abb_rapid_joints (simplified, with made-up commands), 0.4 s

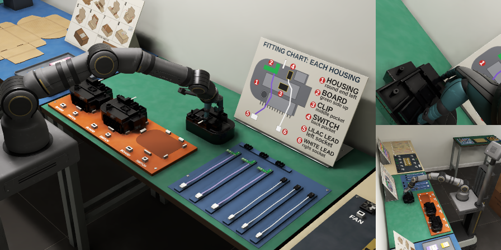R joints 25 65 -8 52 45 40 -65, 640 -231 54, 0 0 -100, 99 16 0, 61, tips 13 -11 103, 13 89 104, 5 36 62. Torso joints 551. Base. Camera -548 -1346 1079, 58 61 -55, 72 -69 -1
MoveAbsJ [25.1,65.3,-7.6,51.6,45.4,40.1,-65.2], v10, fine, tool0;
g_MoveTo 60.5;
Set_thumb [13.3,-10.6,102.9];
Set_index [13.0,89.1,103.8];
Set_middle [5.4,36.1,62.0];
Set_torso [551.1];
Set_base [0.0,0.0,0.0];

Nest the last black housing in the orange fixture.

MoveAbsJ [25.1,65.5,-7.6,51.6,45.4,40.0,-65.2], v10, fine, tool0;
g_MoveTo 38.0;
Set_thumb [13.2,6.9,104.1];
Set_index [13.1,78.5,105.4];
Set_middle [5.4,36.2,61.6];
Set_base [0.0,-0.2,0.0];
